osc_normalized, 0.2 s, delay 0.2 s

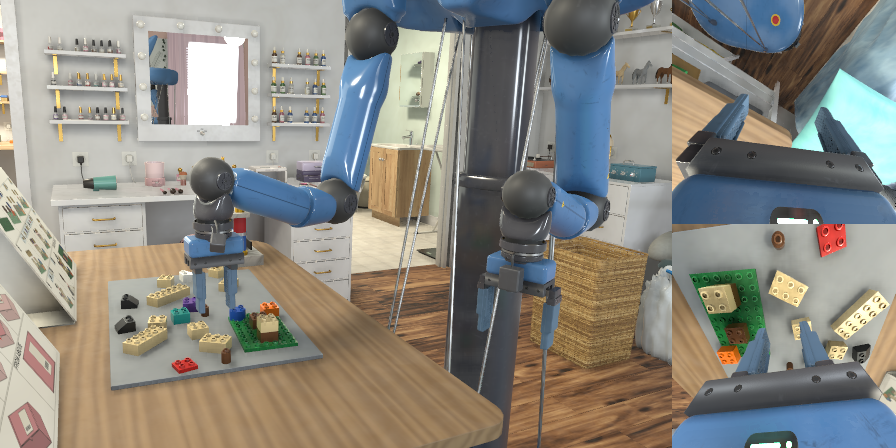R 494 -235 75, -1 1 -100, 92 -39 -1, 43. L 250 219 78, 0 0 -100, 0 100 0, 94. Base. Camera 1091 535 424, -75 -62 -20, -64 77 3

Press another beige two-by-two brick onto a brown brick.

[0.021, -0.033, -0.035, 0.005, -0.005, 0.017, 0.08, 0.000, 0.000, 0.000, 0.000, 0.000, 0.000, -1.00, 0.000, 0.000, 0.000]
